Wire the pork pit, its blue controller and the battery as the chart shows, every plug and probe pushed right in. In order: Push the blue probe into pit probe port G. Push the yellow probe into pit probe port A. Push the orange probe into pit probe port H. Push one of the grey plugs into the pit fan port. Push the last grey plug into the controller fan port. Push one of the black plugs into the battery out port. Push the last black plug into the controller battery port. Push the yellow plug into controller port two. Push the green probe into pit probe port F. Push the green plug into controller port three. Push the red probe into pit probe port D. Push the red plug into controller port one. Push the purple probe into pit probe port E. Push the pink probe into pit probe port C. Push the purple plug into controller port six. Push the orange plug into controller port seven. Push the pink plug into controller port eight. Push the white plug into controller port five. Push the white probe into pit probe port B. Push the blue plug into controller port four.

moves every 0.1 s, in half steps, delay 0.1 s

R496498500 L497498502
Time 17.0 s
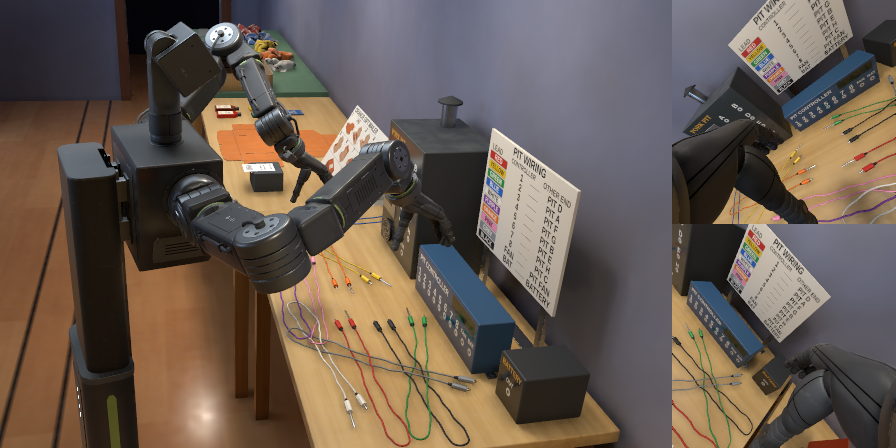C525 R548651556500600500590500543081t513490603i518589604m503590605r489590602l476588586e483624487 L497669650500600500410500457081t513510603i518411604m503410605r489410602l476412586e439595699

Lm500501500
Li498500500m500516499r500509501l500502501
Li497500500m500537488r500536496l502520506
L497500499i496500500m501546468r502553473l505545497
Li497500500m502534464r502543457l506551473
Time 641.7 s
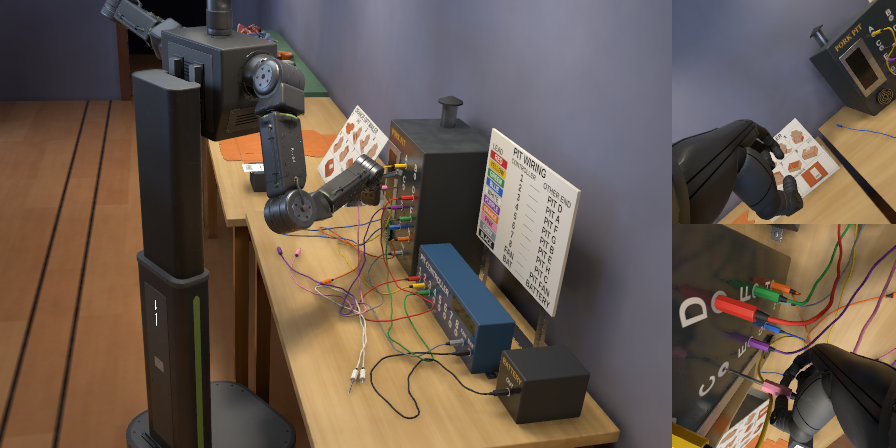C525 R542694729523507597494600495002t513528590i516547592m506538553r492536547l481535543e484673632 L447662822533594508408534479013t514478590i514442592m505463562r492466555l482467550e349592803

R503498501
R499498498
R496500498
R493500497
R491500496t504515492i503485491
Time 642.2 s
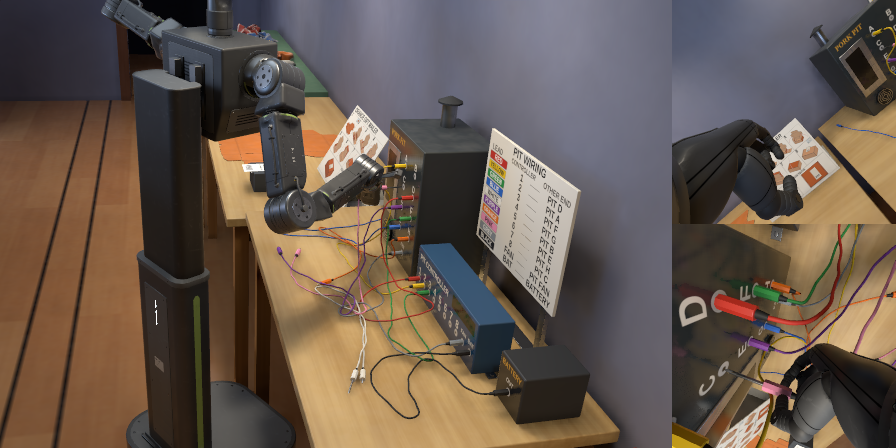C525 R542694729523506597494600495002t513529590i516547592m506538553r492536547l481535543e484673632 L448662822533594508408534479013t514478590i514442592m505463562r492466555l482467550e349592803

Rt503510495i502490494
Rt502508497i501492496
hold
hold
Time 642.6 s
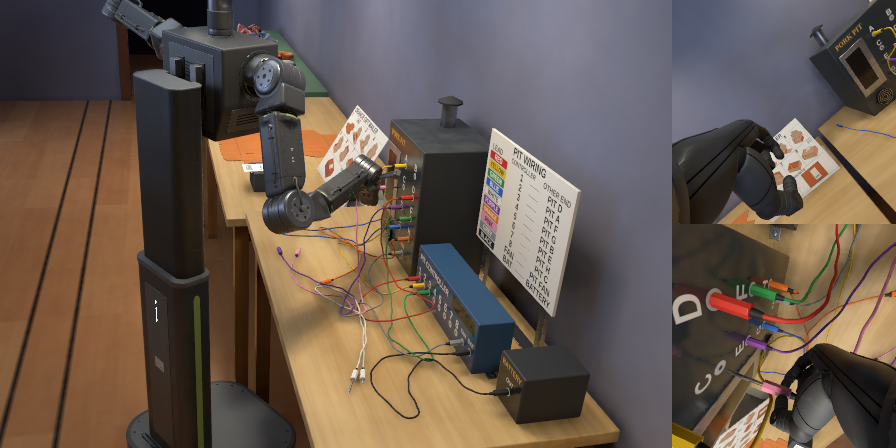C525 R541694729523506597494600495002t513528590i515548592m506538553r492536547l482535543e483673631 L448662822533594508408534479013t514478590i514442592m505463562r492466555l482467550e349592803

hold
hold
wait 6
R500500500
R501500502500502500500
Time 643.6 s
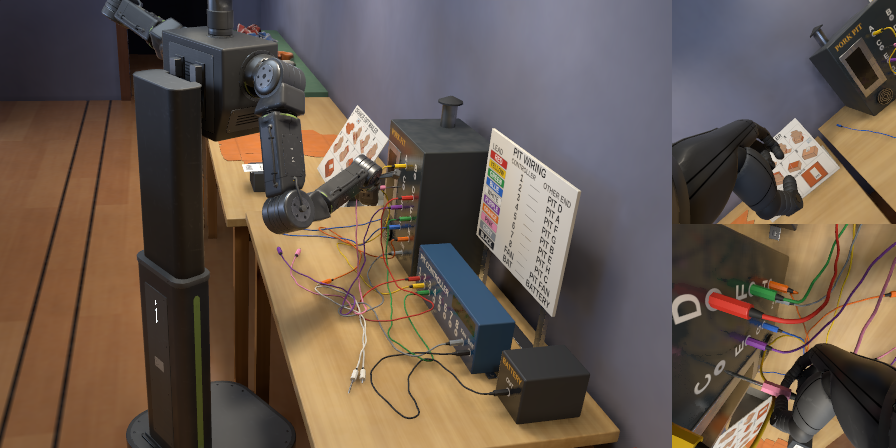C525 R541694729523506597494600495003t513528591i515548592m506538553r492536547l482535543e483673631 L448662822533594508408534479013t514478590i514442592m505463562r492466555l482467550e349592803

R502502503500504500500
R503502505
R505502504500504500500
R507500503
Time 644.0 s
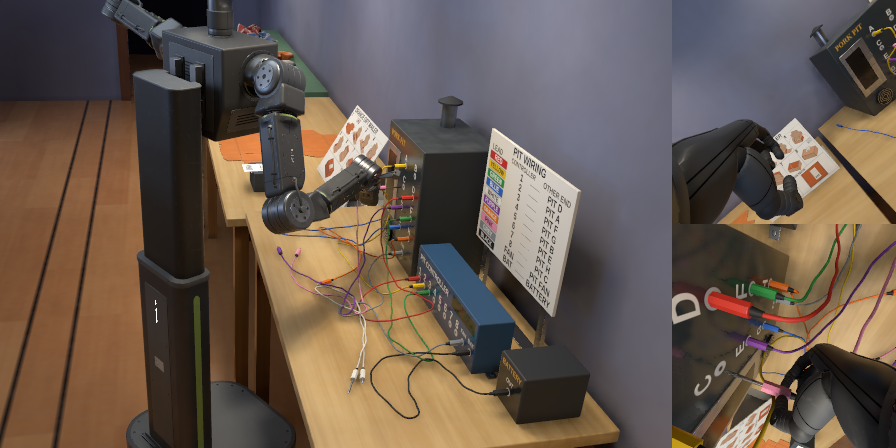C525 R541694730525507597494600495003t513528591i515548592m506538553r492536547l482535543e483674633 L448662822533594508408534479013t514478590i514442592m505463562r492466555l482467550e349592803

R507500500
R507498500
Rt503510495i502490494
Rt503512494i502488493
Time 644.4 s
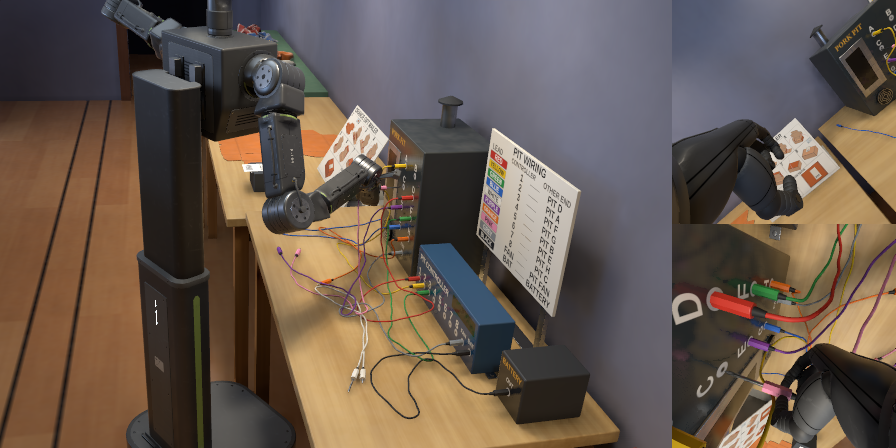C525 R542694730525507596494600495002t512528590i515548592m506538553r492536547l481535543e483674633 L447662822533594508408534479013t514478590i514442592m505463562r492466555l482467550e349592803

Rt504513493i503487492
Rt504515493i503485491
Rt504516492i502484490
Rt504517491i504484489
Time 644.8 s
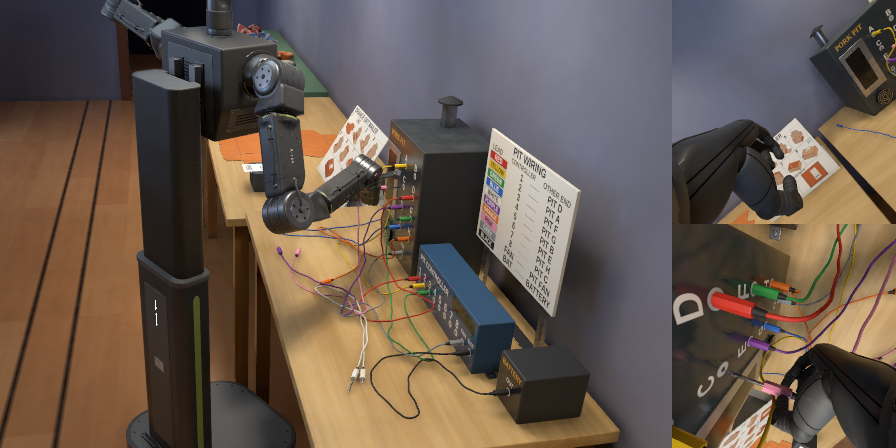C525 R542694730526507596494600495002t512528590i515547592m506538553r492536547l481535543e483674633 L447662822533594508408534479013t514478590i514442592m505463562r492466555l482467550e349592803

R503500498
R499500498
R496500498
R492500498
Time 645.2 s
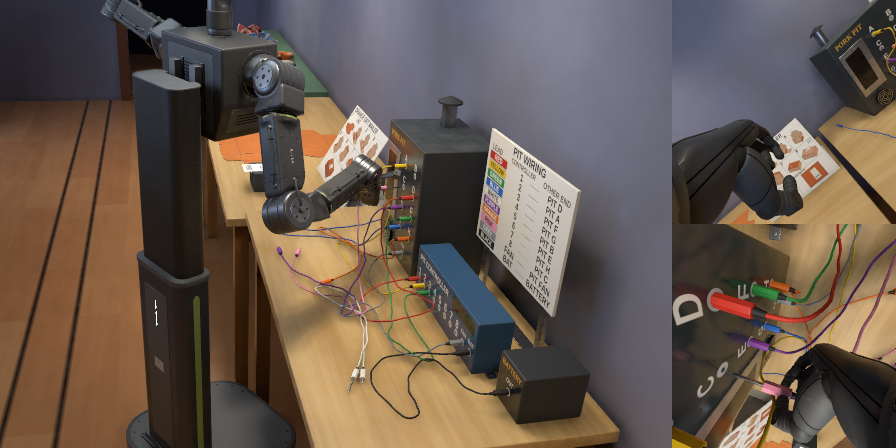C525 R542694730526507596494600495002t513528590i515547591m506538553r492536547l482535543e483674633 L448662822533594508408534479013t514478590i514442592m505463562r492466555l482467550e349592803

Rt504515492i503485491
R493498497t503510496i502490495
Rt503508497i502492496
hold
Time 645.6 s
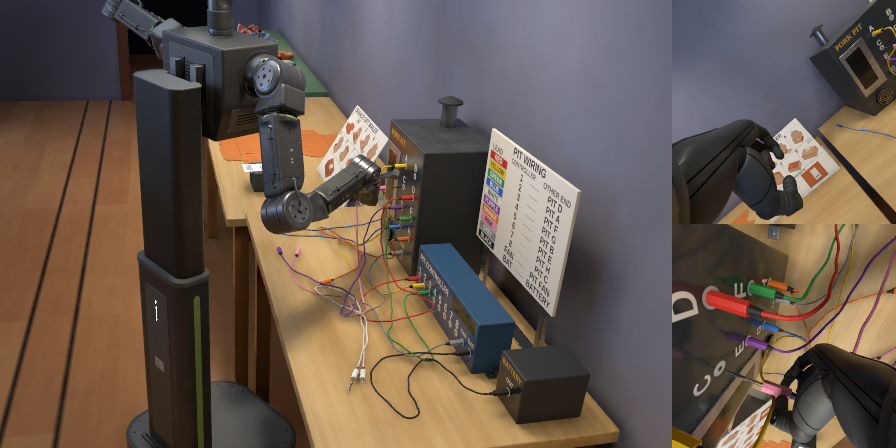C525 R541694730526507596494600495002t513528590i516548592m506538553r492536547l482535543e482674633 L448662822533594507408534479013t514478590i514442592m505463562r492466555l482467550e349592803

Ri501491495
hold
R499500498
hold
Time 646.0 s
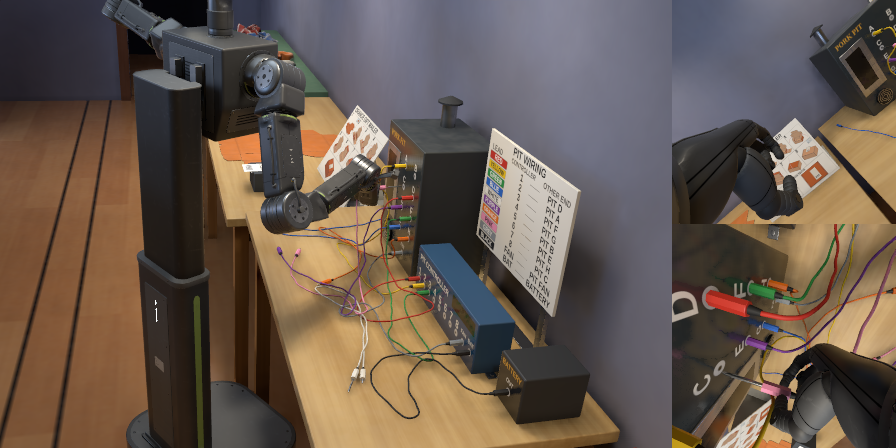C525 R541694730526507596494600495002t513528590i517548592m506538553r492536547l482535543e482674633 L448662822533594507408534479013t514478590i514442592m505463562r492466555l482467550e349592803

hold
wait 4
R500498496499500503500
R500496493499500505500
R499494491498498508500
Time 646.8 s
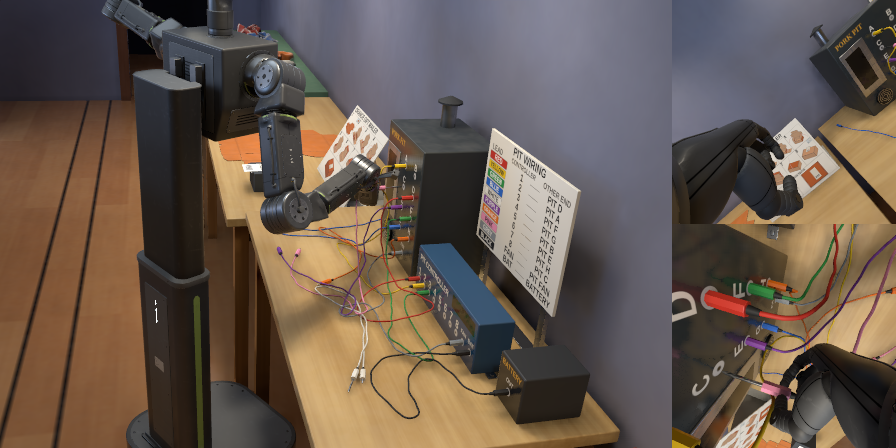C525 R541694729525507596493600494002t513528590i516547592m506538553r492536547l482535543e482674632 L448662822533594507408534479013t514478590i514442592m505463562r492466555l482467550e349592803

R499494491498498508500
hold
R500498496
R501498497501500502500
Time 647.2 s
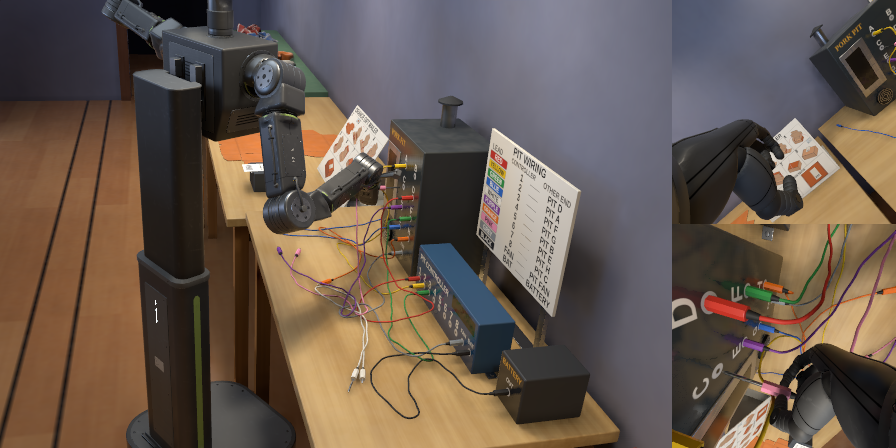C525 R541694729524509597490599493002t513528590i516547592m506538553r492536547l482535543e483673632 L448662822533594508408534479013t514478590i514442592m505463562r492466555l482467550e349592803

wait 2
R499500498
hold
R502498499
R506498499
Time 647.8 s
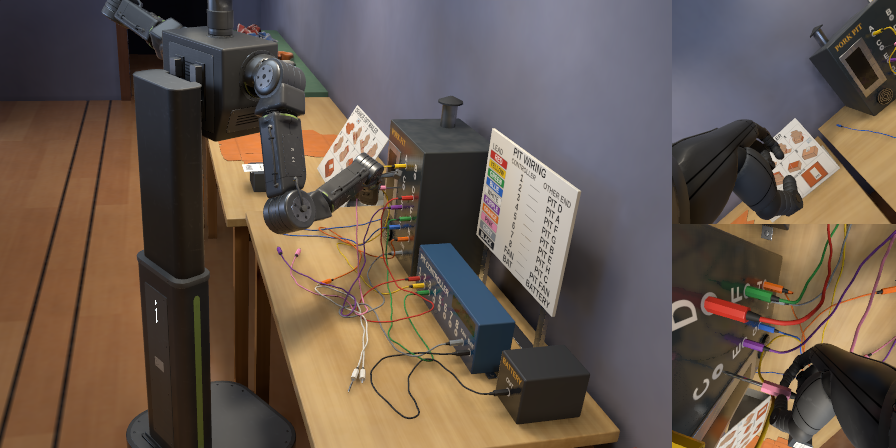C525 R541694728524509597489599494002t513528590i516547592m506538553r492536547l482535543e484673632 L448662822533594508408534479013t514478590i514442592m505463562r492466555l482467550e349592803

R509498499
R509498499
R507498500
R506498499499500498500
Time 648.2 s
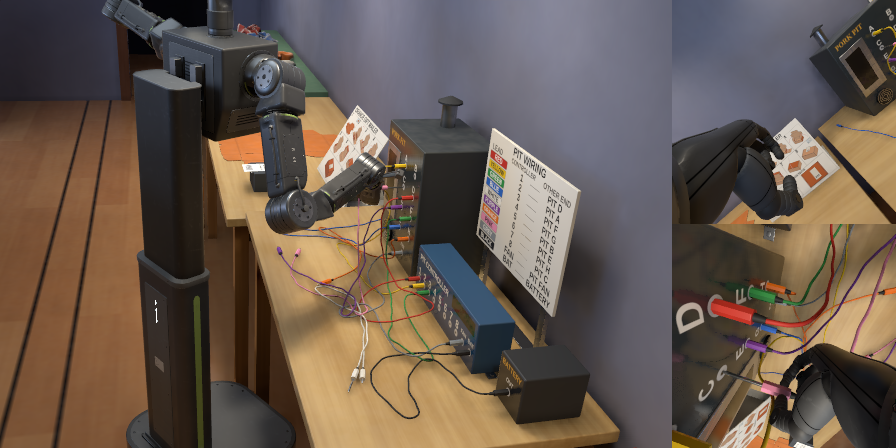C525 R542694729524509597489599494002t513528590i516547592m506538553r492536547l482535543e485673632 L448662822533594508408534479013t514478590i514442592m505463562r492466555l482467550e349592803

hold
hold
hold
hold
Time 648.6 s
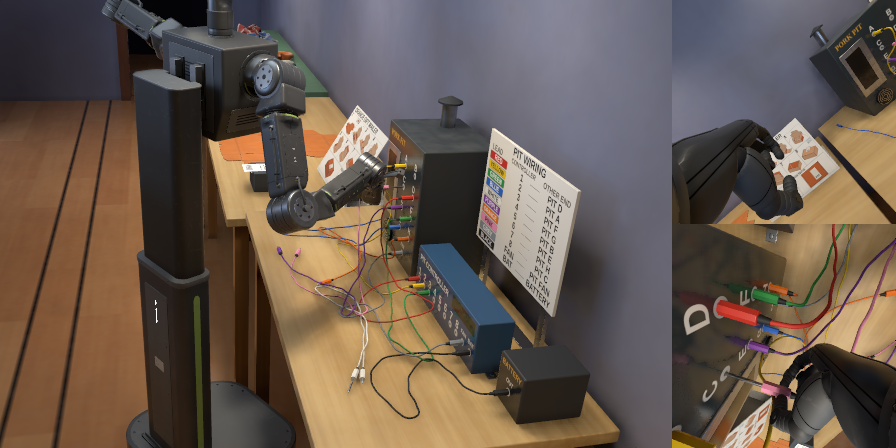C525 R543693729524509597490599493002t513528590i516547592m506538553r492536547l482535543e485673632 L448662822533594508408534479013t514478590i514442592m505463562r492466555l482467550e349592803

R502500499
R505500501500502500500
R508500502500504500500
R511500503500506500500
R514500503500506500500
R515500502500506500500
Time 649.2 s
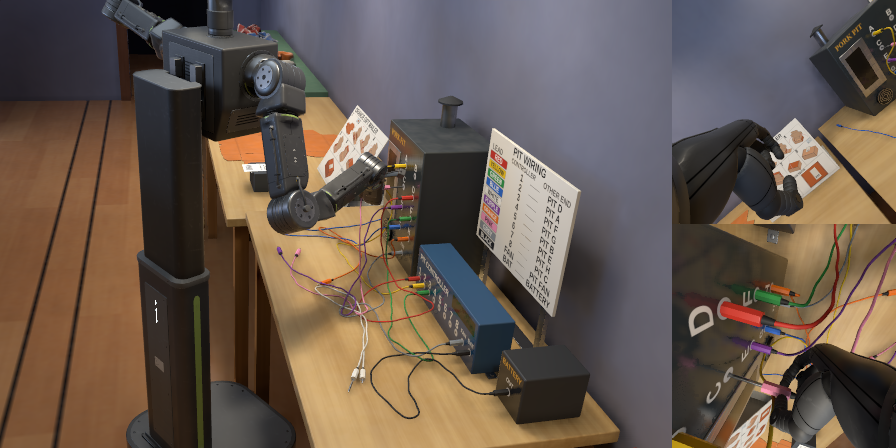C525 R544694729526509596490599493002t513528590i516547592m506538553r492536547l482535543e486674634 L448662822533594508408534479013t514478590i514442592m505463562r492466555l482467550e349592803

R515500502500508500500
R512500500500508500500e492512517
R507498500e489510516
Rt503509496e493508511
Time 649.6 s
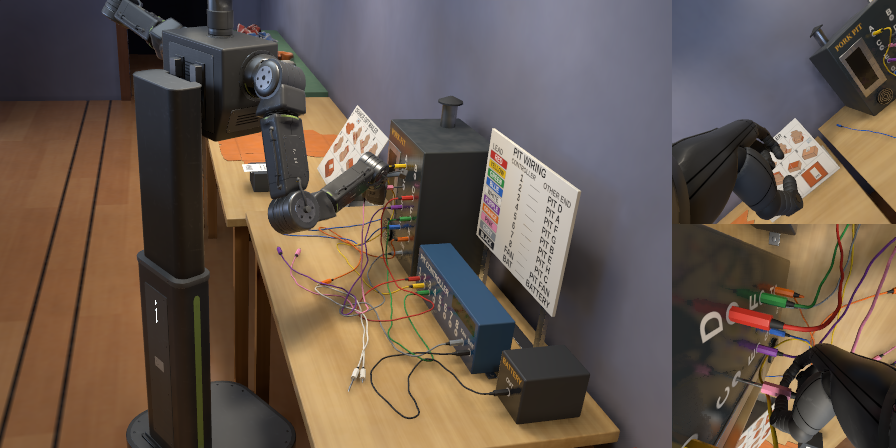C525 R547694730530509595490599494002t513528590i516547592m506538553r492536547l482535543e485675636 L448662822533594508408534479013t514478590i514442592m505463562r492466555l482467550e349592803

Rt503511495i501489494
Rt503513494i502487492
Rt503514493i502486491
Rt504516492i503485490
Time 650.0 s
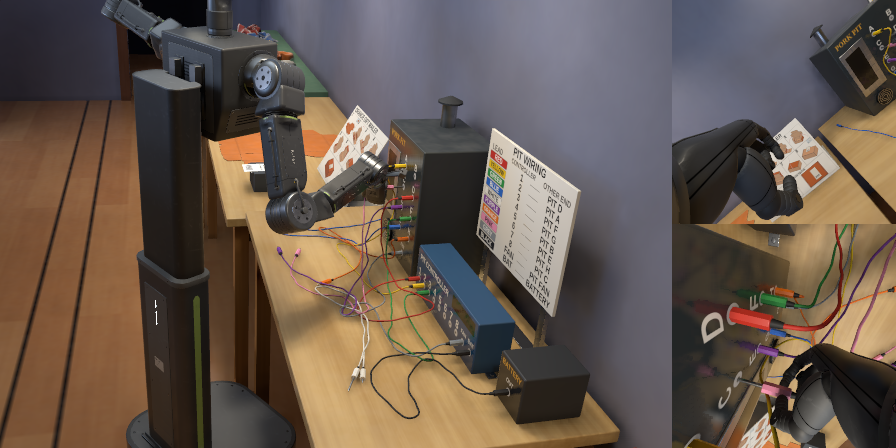C525 R547694730531509595490599494002t513528590i515547592m506538553r492536547l481535543e485676637 L448662822533594508408534479013t514478590i514442592m505463562r492466555l482467550e349592803

R504500500492502498500t505517491i504484489
R507500500478500495500
R510500501464500491500
R510498501457500491500
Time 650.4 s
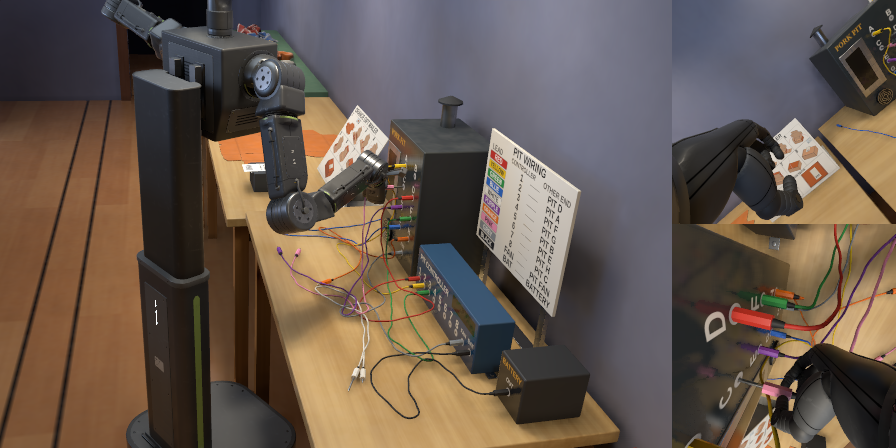C525 R547694730531515594492599487002t512528590i515547592m506538553r492536547l481535543e487676638 L447662822533594508408534479013t514478590i514442592m505463562r492466555l482467550e349592803

R510498501
R510500501497502499500
R510500501523500507500
R509502499540500511500
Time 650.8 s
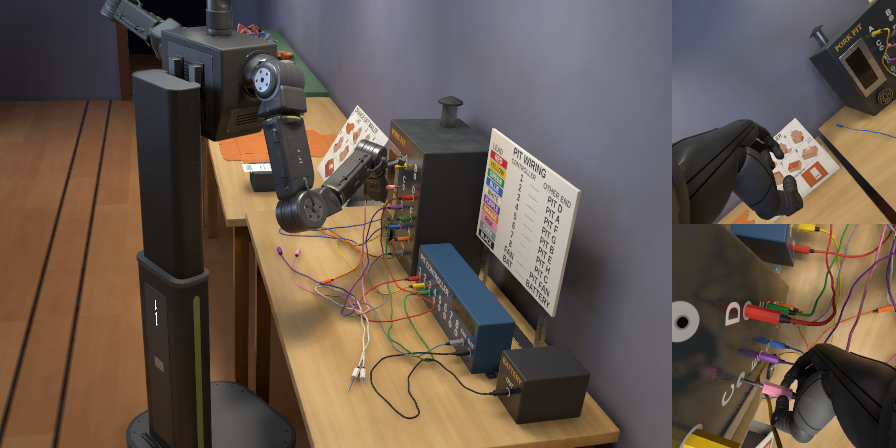C525 R548694730532526591494597475002t512528590i515547591m506538553r492536547l481535543e489676639 L447662822533594507408534479013t514478590i514442592m505463562r492466555l482467550e349592803

R509500499547500511500
R507500500548500510500
R507500500548502510500
R507500500548502510500
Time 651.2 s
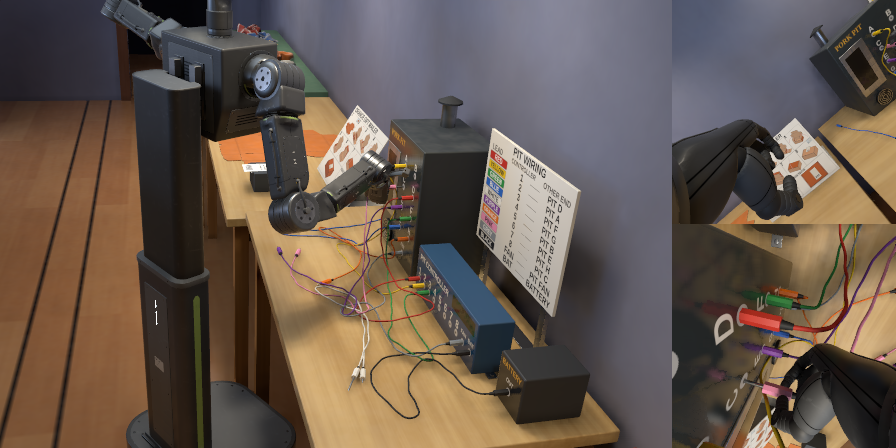C525 R549693730530504595488599499002t512528590i516547591m506538553r492536547l481535543e484676637 L447662822533594508408534479013t514478590i514442592m505463562r492466555l482467550e349592803

R509500499
R510500501504500500500
R510498501476500496500
R510498501460500492500
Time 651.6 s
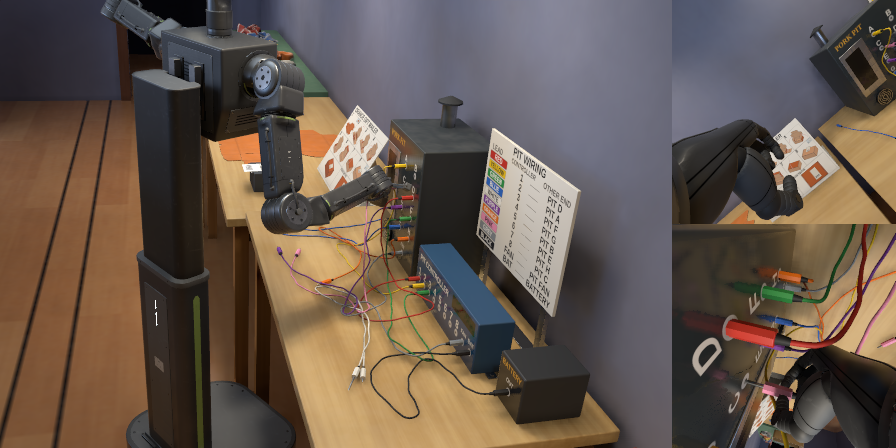C525 R549693730530492595485598513002t512528590i516547591m506538553r492536547l481535543e483676637 L447662822533594508408534479013t514478590i514442592m505463562r492466555l482467550e349592803

R512498500454500490500
R512500500453502489500
R513500502451502488500
R513500502451502488500
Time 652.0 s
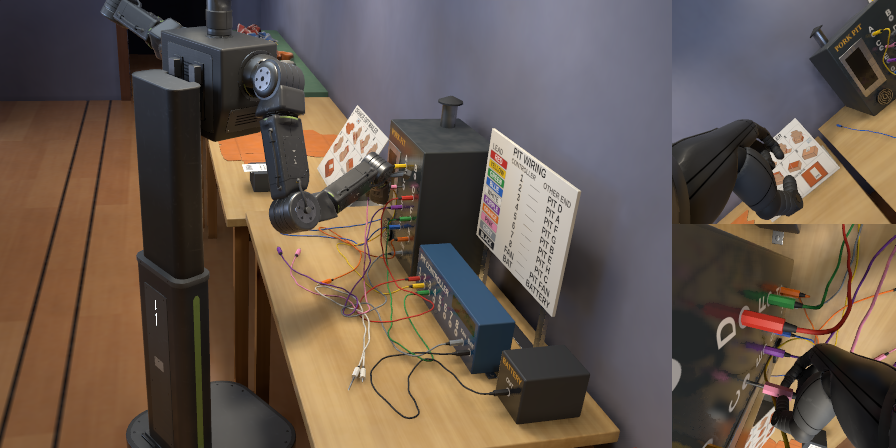C525 R549694730531514594490599489002t512528590i516547591m506538553r492536547l481535543e489676639 L447662822533594508408534479013t514478590i514442592m505463562r492466555l482467550e349592803

R513498502
R513500502497500499500
R513500502525500506500
R513500502541500510500
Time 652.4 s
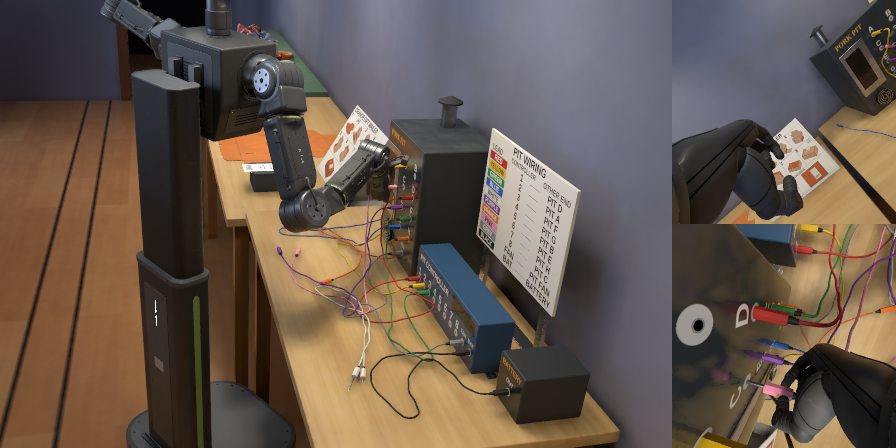C525 R550694730532526591494597475002t512528590i516547591m506538553r492536547l481535543e491676640 L447662822533594508408534479013t514478590i514442592m505463562r492466555l482467550e349592803

R514500501538500509500
hold
hold
hold
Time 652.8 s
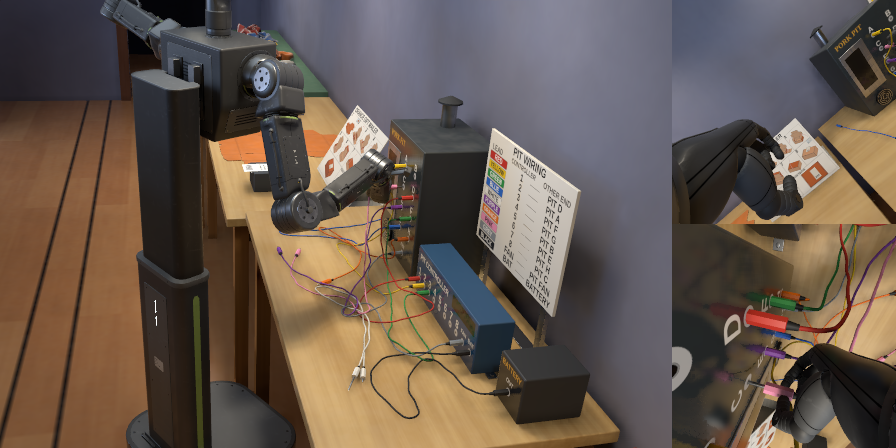C525 R550693730530510595489599493002t511528590i516547591m506538553r492536547l481535543e488676638 L447662822533594508408534479013t514478590i514442592m505463562r492466555l482467550e349592803

hold
R513500502502500499500
hold
hold
R513498502503500501500
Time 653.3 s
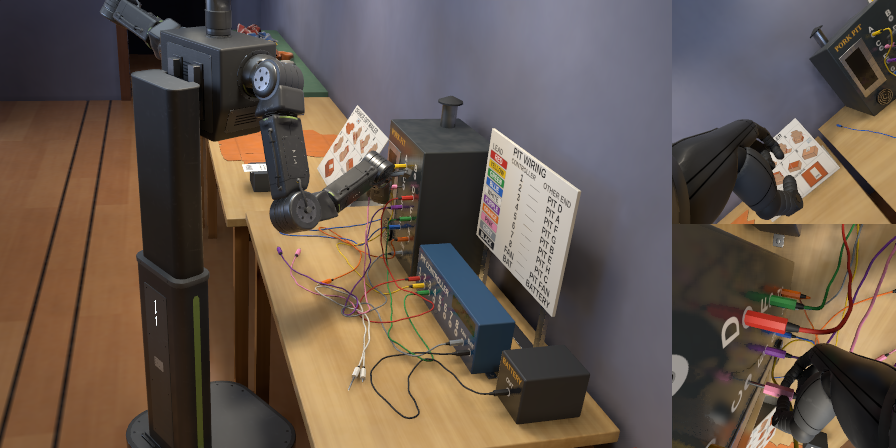C525 R550693730530509595489599494002t511528590i516547591m506538553r492536547l481535543e487676638 L447662822533594508408534479013t514478590i514442592m505463562r492466555l482467550e349592803

R513500502515500502500
R514500503529500506500
R513498502541500510500
R510498501543500509500
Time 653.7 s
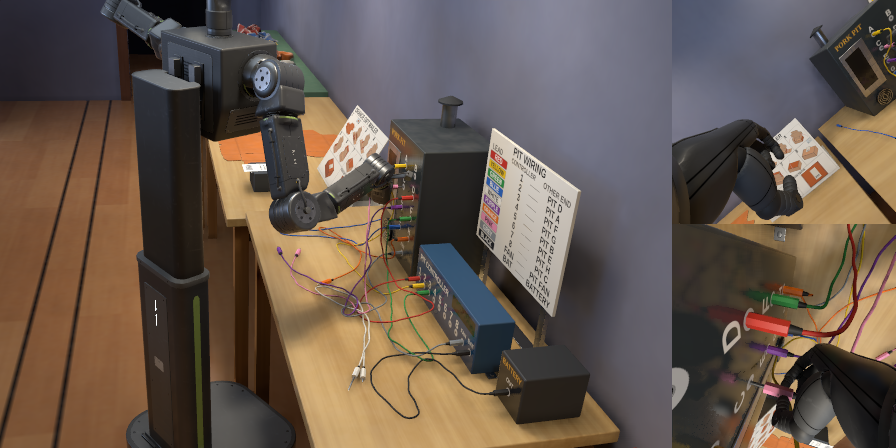C525 R551693731530501595487599503002t512528590i516547591m506538553r492536547l481535543e485676638 L447662822533594508408534479013t514478590i514442592m505463562r492466555l482467550e349592803

R512498500518500503500
R510498501489500497500
R510500501467500492500
R513500502456500489500
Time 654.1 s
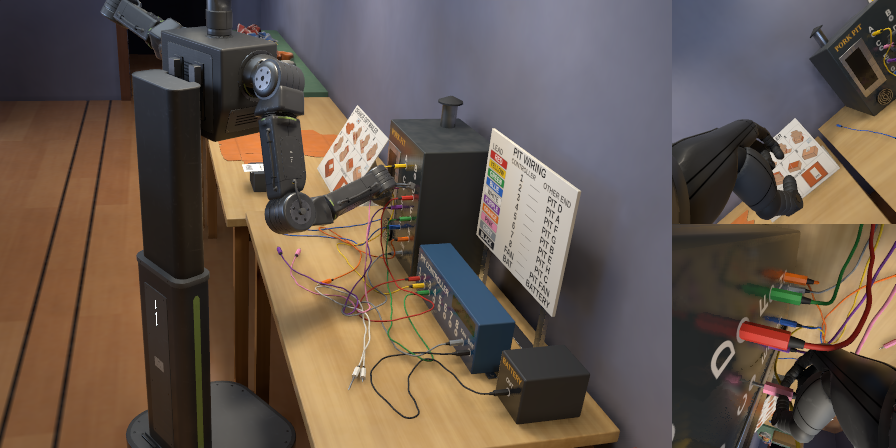C525 R551693731530494595485598511002t512528590i516547591m506538553r492536547l481535543e486676638 L447662822533594508408534479013t514478590i514442592m505463562r492466555l482467550e349592803

R513498502453500489500
R513498502452500490500
R512498500452500490500
R512500500453500489500
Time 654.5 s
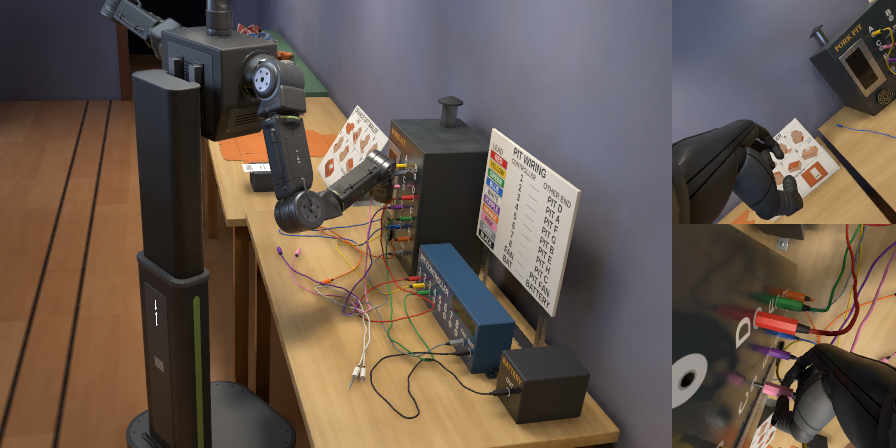C525 R552694731530517594491598485002t512528590i516547591m506538553r492536547l482535543e493675640 L447662822533594508408534479013t514478590i514442592m505463562r492466555l482467550e349592803

R512498500467500492500
R509500499481500495500
hold
hold
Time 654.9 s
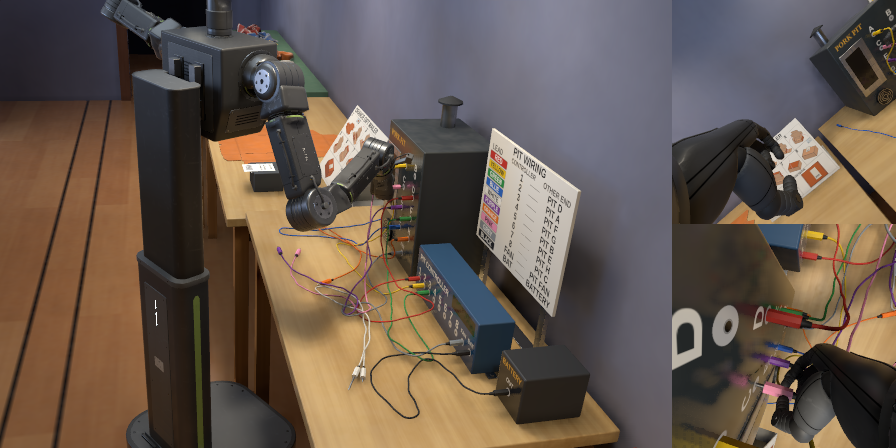C525 R552694731531532590495595468002t512528590i516547591m506538553r492536547l482535543e497675642 L447662822533594508408534479013t514478590i514442592m505463562r492466555l482467550e349592803

hold
R507500500503500501500
R510500501515500502500
R513500502530500507500
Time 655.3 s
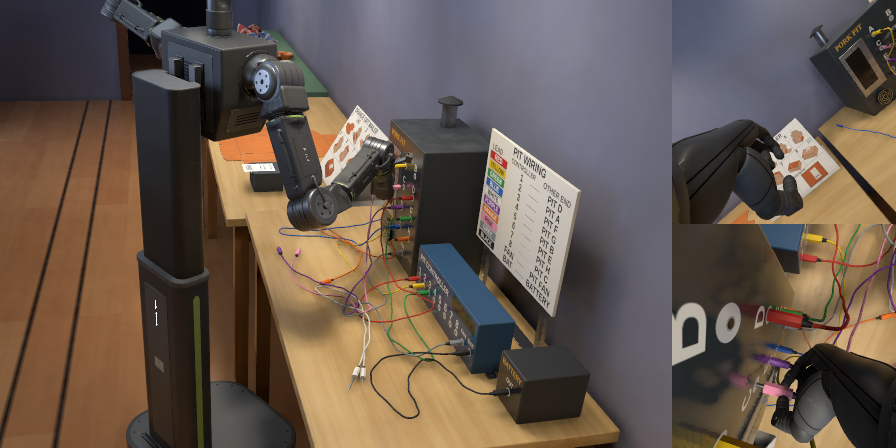C525 R552694731531531590495595469002t512528590i516547591m506538553r492536547l482535543e497675641 L447662822533594508408534479013t514478590i514442592m505463562r492466555l482467550e349592803

R514500501541500510500
R514500501547500511500
R513498502548500510500
R513498502548500510500
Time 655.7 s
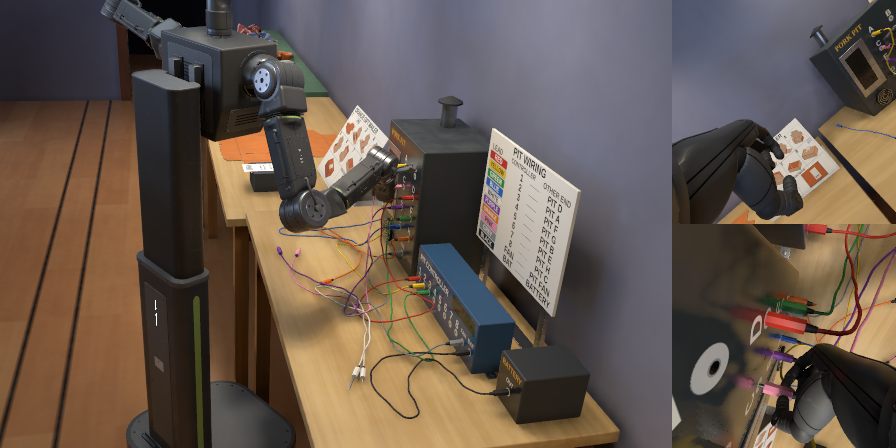C525 R553693731529511595489599492002t512528590i516547591m506538553r492536547l482535543e491676640 L447662822533594508408534479013t514478590i514442592m505463562r492466555l482467550e349592803

R513500502548498510500
R514500501545498508500
R514498501518500503500
R512498500489500497500
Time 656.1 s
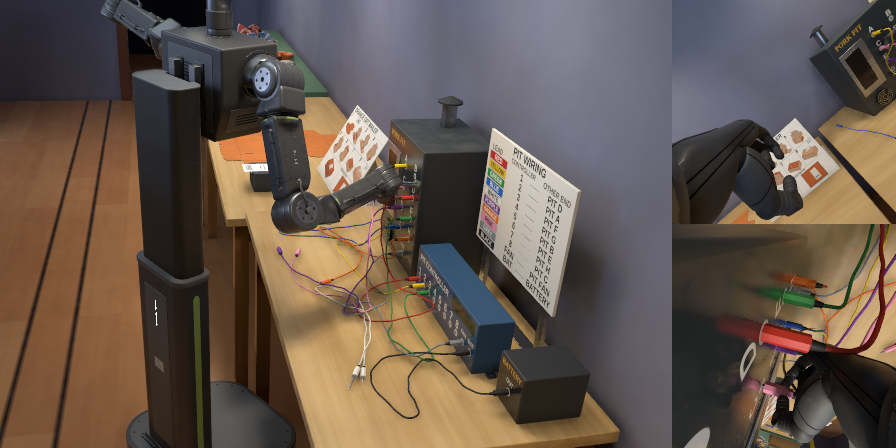C525 R554693731528490595484598515002t512528590i516547591m506538553r492536547l482535543e487676639 L447662822533594508408534479013t514478590i514442592m505463562r492466555l482467550e349592803

R512500500467500492500
R513500499459500490500
R513498499468500494500
R512498500
